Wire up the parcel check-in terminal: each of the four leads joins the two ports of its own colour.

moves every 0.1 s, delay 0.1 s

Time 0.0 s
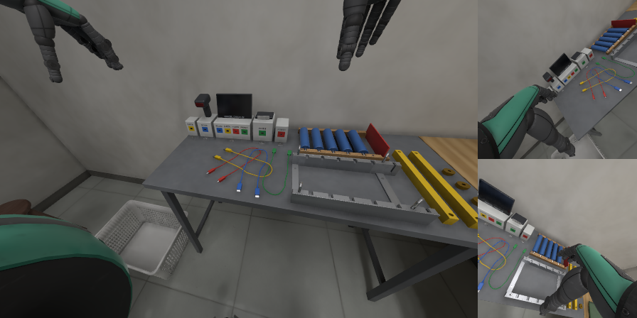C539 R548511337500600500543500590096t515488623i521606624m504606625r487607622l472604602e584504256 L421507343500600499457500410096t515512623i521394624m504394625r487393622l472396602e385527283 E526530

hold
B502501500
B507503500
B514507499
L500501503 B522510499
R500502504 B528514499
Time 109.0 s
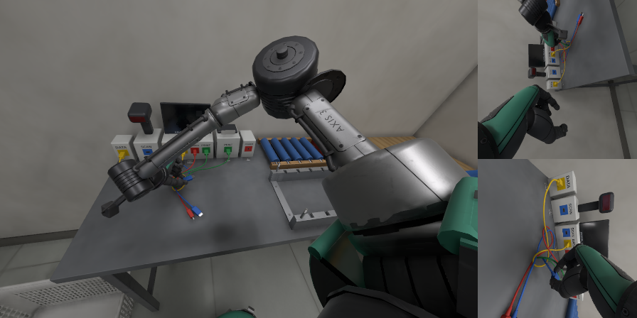C539 R465597341552576539443497582004t514534624i516561625m507545562r490543556l478542551e521512321 L386570286451577541437500423019t515477624i515429626m506456574r490460566l479461559e389538166 E464531

R486502513500469501500e533514513
R486501514501469501500e536515512
R487502514500469501500e537518510
R488502515500470501500e539515508
R490502515500470501500e536515505
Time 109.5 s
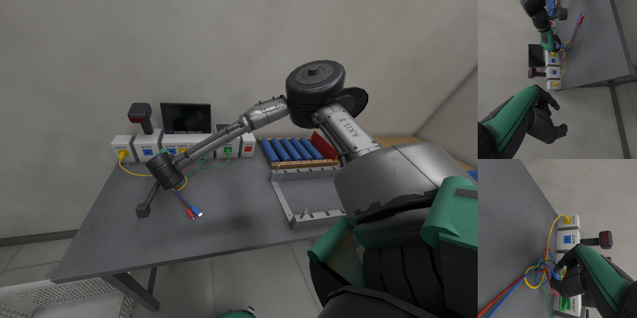C539 R456598349524577560409497540004t514534624i516561625m507545562r490543556l478542551e538518327 L386570286451577541436500423019t515477624i515429626m506456574r490460566l479461559e389538166 E464531

R491504515501470501500e533512503
R492501514501471501500
R494503512500474500500e521505500
R495501510500478501500e516506500
R496502509499482501500e510500499
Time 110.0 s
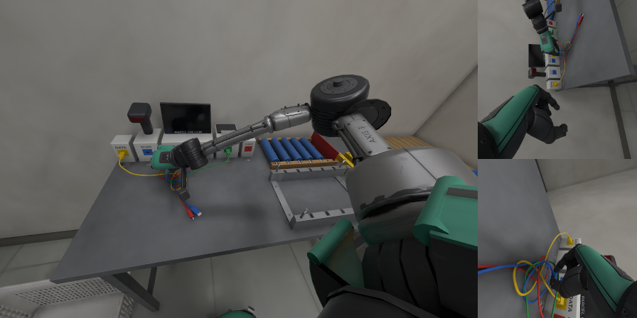C540 R451599356493577564400498492004t515534624i516560625m507545562r490543556l478542551e552522328 L386569286451577541436500423019t515477624i515429626m506456574r490460566l479461559e389537166 E464531

R495501510500486501500t502512496i502488496e501496499
R495500512500491500500t501507498i501493498e496493499
R497504510499496500500t501505499i501495499m500500501e495497500
R497500509l500500501
R498500505r500499501
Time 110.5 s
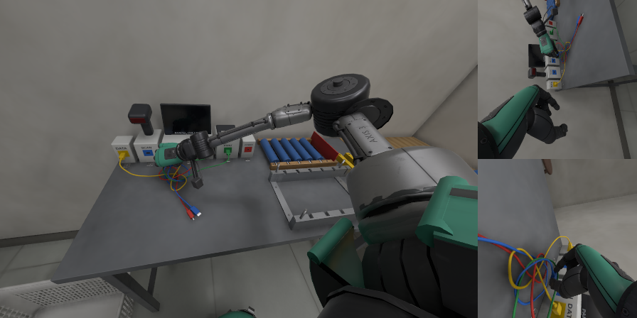C539 R448601361481577561403497475005t515533624i516560625m507545563r490543556l478542551e553522328 L386570286451577540437500423019t515477624i515429626m506456574r490460566l479461559e389538166 E464531

Rt501507498m500500501
hold
hold
hold
R500500500503499500500
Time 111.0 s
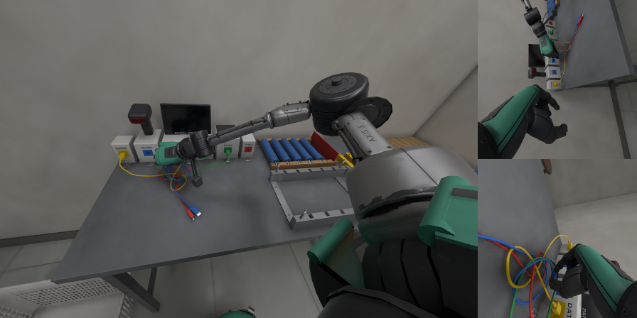C539 R448601362481577561403497475005t515532624i516560625m507545564r490542557l478542552e552521328 L386570286450577541437500423019t515477624i515429626m506456574r490460566l479461559e389538166 E464531

R499499501506499500500
R497498503509499499500
R495497506510499499500
R495496509507500500500
R496497510503500500500
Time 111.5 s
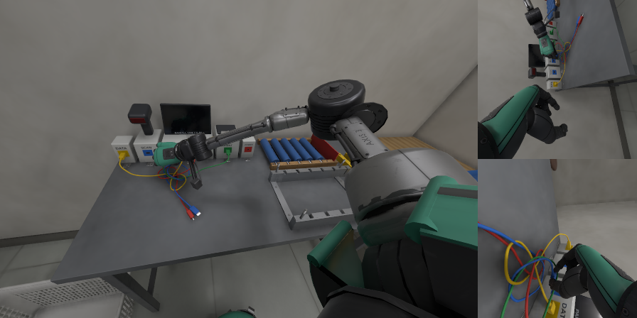C539 R447600364481569570404501473005t515532624i516560625m507545564r490542557l478542552e552524329 L386570286450577541437500423019t515477624i515429626m506456574r490460566l479461559e389538166 E464531

R496498509t501509498i501493498l501500500
R497499508t501511497i501492497r500501499
R498500506t500512497i501490497m500500499
R499499505t501514496i502489497l500500499
R499500504t501516495i502488496
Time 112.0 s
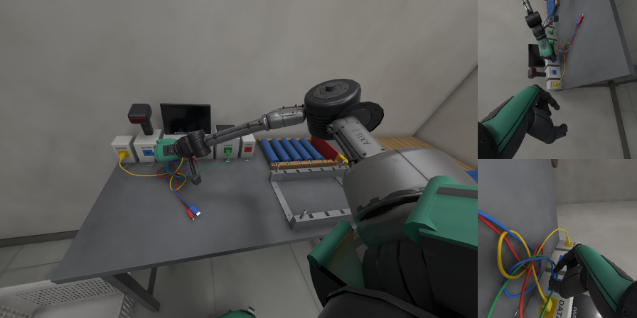C539 R445599368481568570404501473005t515532624i516559625m507545563r490543557l478542552e550524329 L386570286450577540437500423019t515477624i515429626m506456574r490460566l479461559e389538166 E464531

R499500504t501517494i502487495
R499500503
hold
hold
hold
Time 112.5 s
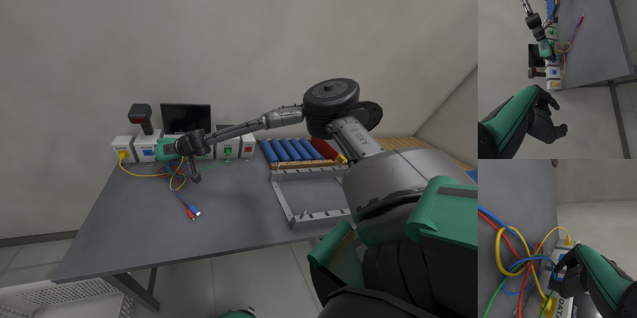C539 R445599370481568570404501473005t516532624i516558625m507545563r490543556l478542551e549524329 L386570286450577541437500423019t515477624i515429626m506456574r490460566l479461559e389538166 E464531

R499499501t502526491i504479491m500500501
R498499502t504534485i506471485
R497498502t504535484i506470484
R497498501m500500499
R497498501
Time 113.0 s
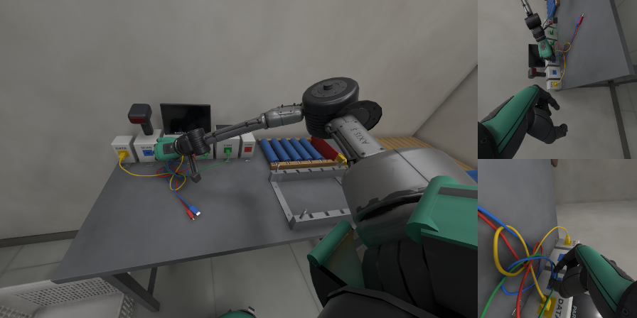C539 R445599370481568570404501473004t516533624i516558624m507545564r490543556l478542551e549524329 L386570286450577541437500423019t515477624i515429626m506456574r490460566l479461559e389538166 E464531

hold
R498500502
R499501503
R500501504
R501501505
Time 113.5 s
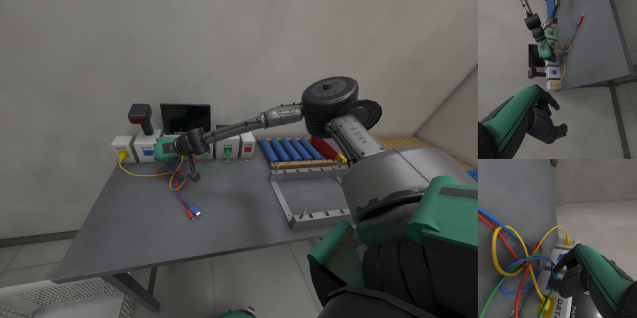C539 R444599370481569570404501473003t517533624i516558624m507545562r490543556l478542551e548523329 L386570286450577541437500423019t515477624i515429626m506456574r490460566l479461559e389538166 E464531

R500501505
R500501505
hold
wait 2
R500502506
R501502507
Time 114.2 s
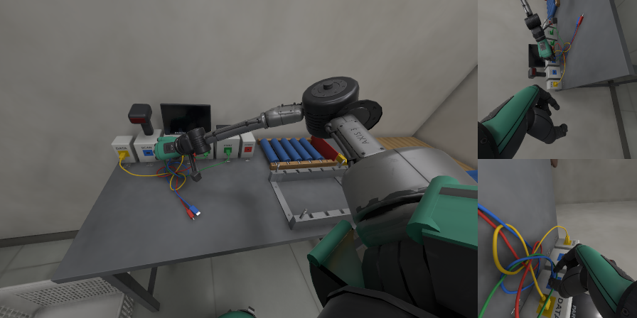C539 R445599371481569570404501473003t517533624i516558624m507545562r490543556l478542551e549523329 L386570286450577541437500423019t515477624i515429626m506456574r490460566l479461559e389538166 E464531

R501502508
R501502510
R501502511
R501502511501501500500
R501502511
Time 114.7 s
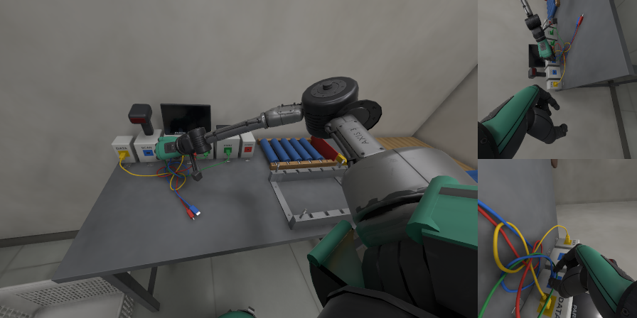C539 R445599372480569570404501472003t517533624i516558625m507545562r490543556l478542551e549523329 L386570287450577541437500423019t515477624i515429626m506456574r490460566l479461559e389538167 E464531

R501502511
hold
hold
hold
R501503511
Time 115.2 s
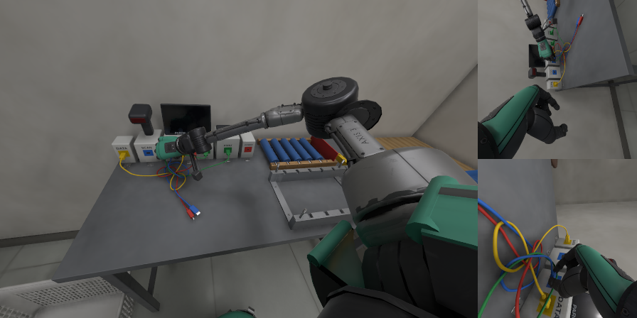C539 R445599372480568570404501472003t518533624i517558625m507545562r490543556l478542551e549524329 L386570287450577541437500423019t515477624i515429626m506456574r490460566l479461559e389538167 E464531

R502503512
hold
R503502512
R502502512
R501502512
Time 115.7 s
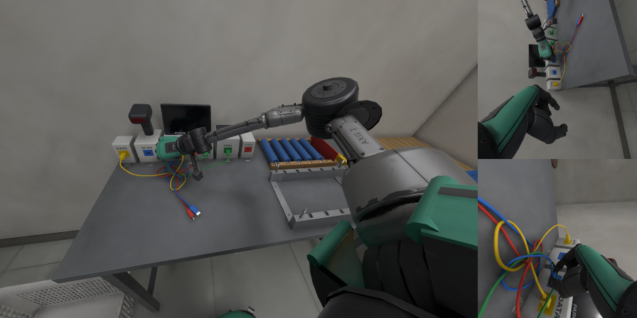C539 R445599372480568570404501472003t518534624i517559625m507545562r490543556l478542551e549524329 L386570287450577541437500423019t515477624i515429626m506456574r490460566l479461559e389538167 E464531

R499502512
R498503512
hold
R499502512
R500502512
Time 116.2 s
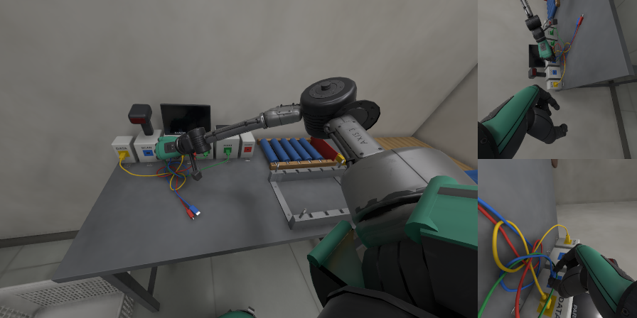C539 R444600372480569570404501472003t518533624i517558624m507545562r490543556l478542551e548524330 L386570287450577541437500423019t515477624i515429626m506456574r490460566l479461559e389538167 E464531

R501502512
hold
R502502511
R502502511
hold
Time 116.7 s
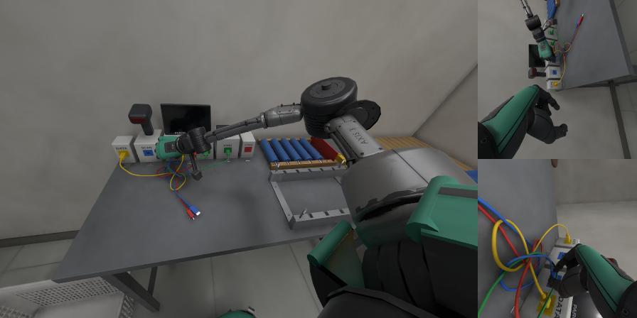C539 R445599373480568570404501472003t518533624i517558625m507545562r490543556l478542551e548524329 L386570287450577541437500423019t515477624i515429626m506456574r490460566l479461559e389538167 E464531

hold
R502502505
R503502501
R503502496
R503501493
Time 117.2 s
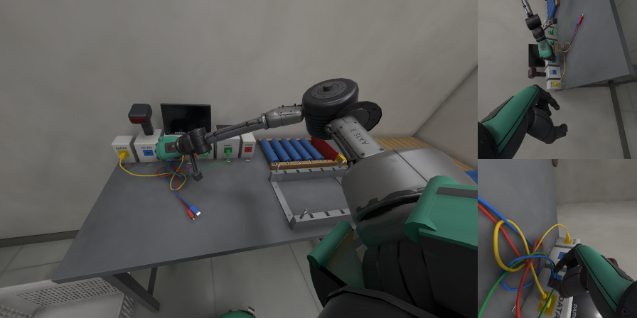C539 R445600372481568571404501473003t516534624i516559625m507545562r490543556l478542551e549524329 L386570286451577541437500423019t515477624i515429626m506456574r490460566l479461559e389538166 E464531

R503501491
R503500490
hold
Rt505534484i506467483
hold
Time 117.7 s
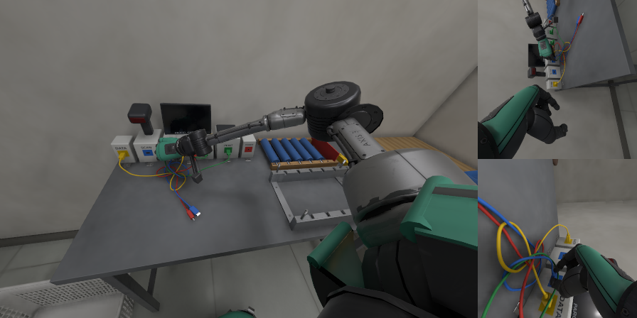C540 R446600370481568571404501474003t514534624i516560625m507545562r490543556l478542551e551525328 L386570286451577540436500423019t515477624i515429626m506456574r490460566l479461559e389538165 E464531

hold
R503500486t505532486i506468485
R504499481t504527488i505472487
R504499480t504524490i504474489
R502499488t504518493i503483492
R501501490t505514495i502490496
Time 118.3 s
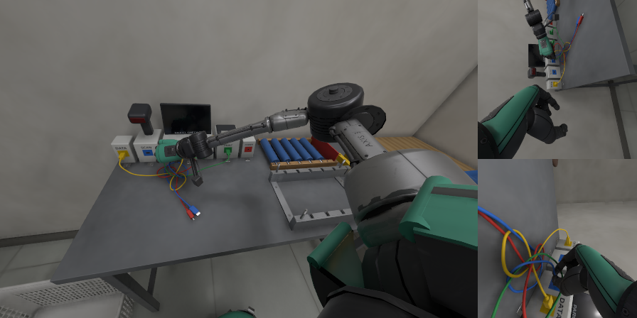C539 R447599367481568571404501474000t512541622i518551623m507545562r490543556l478542551e553526328 L386570286451577540436500423019t515477624i515429626m506456574r490460566l479461559e389538166 E464531

Rt503510497i498493497m500500501
Rt501504499i495499500m500500502r500500501l501500501
Rt503503500i497499500m500500503r500499502l501499502
hold
R500500500
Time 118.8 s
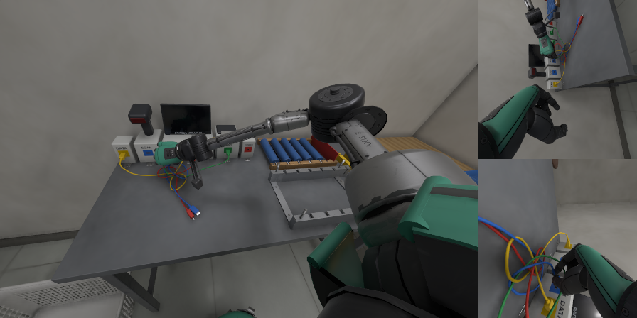C539 R447600365481568571404501473000t511540623i517552624m507545564r490543557l478541552e553526329 L386570286450577541437500423019t515477624i515429626m506456574r490460566l479461559e389538166 E464531

Rt505505499i500497499r500500499
Rm500500499
hold
hold
R500500500501500500500
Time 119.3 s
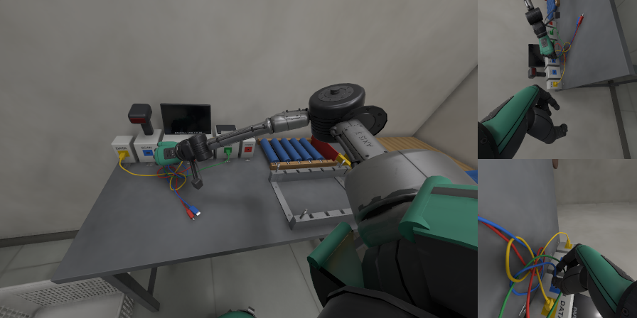C539 R447600365481568571404501473000t511538624i517553624m507545565r490542557l478541553e553526329 L386570286451577541437500423019t515477624i515429626m506456574r490460566l479461559e389538166 E464531

R499500499504501501500
R499501498506501502500
R499501498508502503500
R499500499508502503500
R498500499507502503500
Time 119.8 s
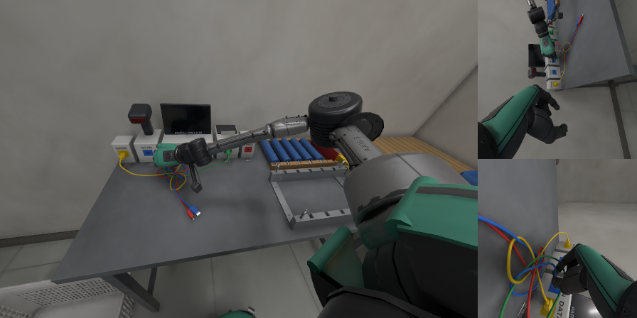C539 R447600364481562576403501475000t511538624i517553624m507545565r490542557l478541553e554530329 L386570286451577541437500423019t515477624i515429626m506456574r490460566l479461559e389538166 E464531

R498499499505501502500
R499500499503501501500
hold
hold
hold
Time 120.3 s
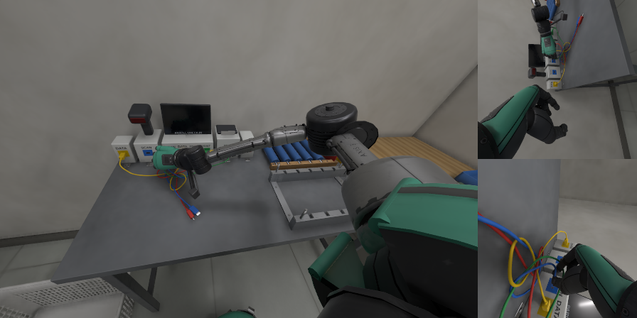C539 R446600364481556581403500477000t511538624i517553624m507545565r490542557l478541553e555535329 L386570286451577541437500423019t515477624i515429626m506456574r490460566l479461559e389538166 E464531

R499499500e498497501
R499499501e497497501
R499500502e498498500
R499499503
R500499503
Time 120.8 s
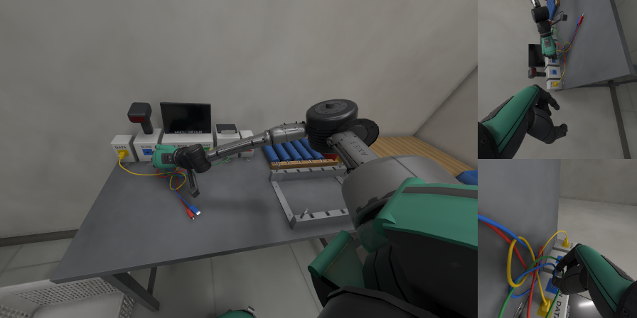C540 R446599365481556581403500477000t511538624i517553624m507545564r490542557l478541553e554533329 L386570286450577541437500423019t515477624i515429626m506456574r490460566l479461559e389538166 E464531

R500500504
R500500504
R499500503
R500500503t505509497i501495498l500501499
R500500503t504510497i501494498
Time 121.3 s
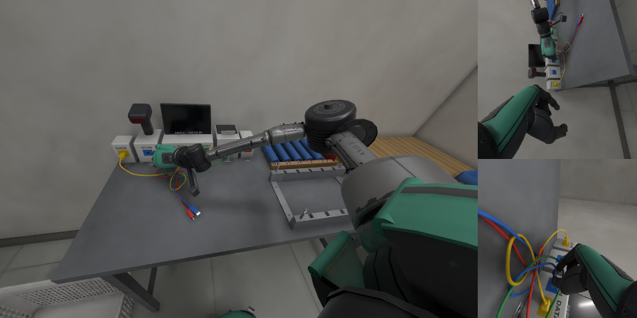C539 R445600366480556581403500476000t511538624i517553624m507545564r490542557l478541553e554534329 L386570286451577541437500423019t515477624i515429626m506456574r490460566l479461559e389538166 E464531

Rt504511497i501493498m500500499
R500500503t504512496i501492497
Rt505513495i502491496
Rt504511497i501493498
R500500503t504508498i500496499m499499502r500500501l501499501
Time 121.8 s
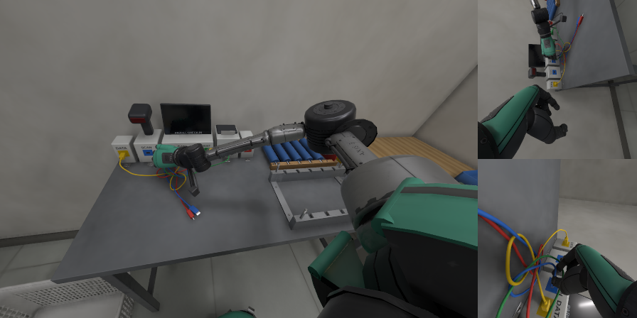C539 R445600366480556581403500476000t512538624i517552624m507545564r490542557l478541552e554534329 L386570286451577541437500423019t515477624i515429626m506456574r490460566l479461559e389538166 E464531

R500500504m499499503r500499502l501499502
R500500506
R500501507t504510497i501494498m500500502
R500501509t504512496i501493497
R500501510t504513496i501492497m500500499
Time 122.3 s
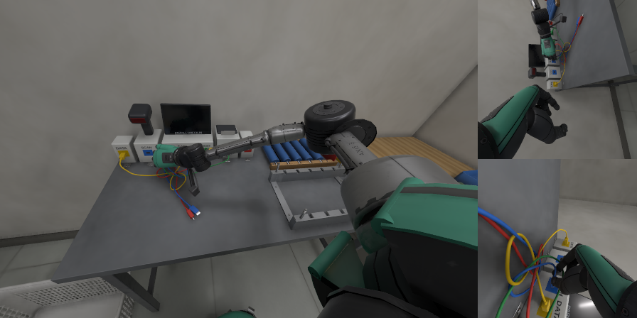C539 R445600367480556580403500476000t512538624i517552625m506544567r490541559l479540554e553534329 L386570286450577541437500423019t515477624i515429626m506456574r490460566l479461559e389538166 E464531

R501500510t504514496i502490496r500501499l500501499
R501500509
R500500509t503515495i502487495m500501498r500501498
R500500509t503516494i502486494l500500499
hold
